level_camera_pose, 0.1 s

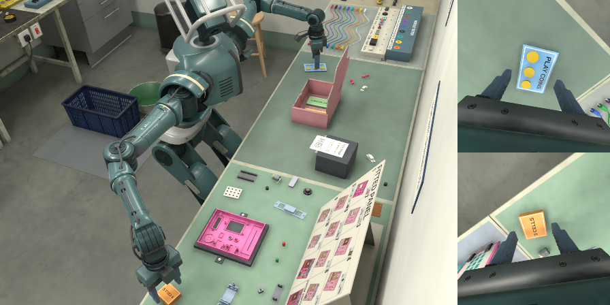R -231 1040 612, 5 100 -5, 69 0 73, 64. L 332 1042 1735, 7 100 0, 4 0 100, 80. Base. Camera 1082, -4 67 74, 100 6 0
R442760403505600495569500573064 L583760684507600500504500600080 B500500500

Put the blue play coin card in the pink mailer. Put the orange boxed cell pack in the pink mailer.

R442765403505600495569500573061 L583766684507600500504500600080
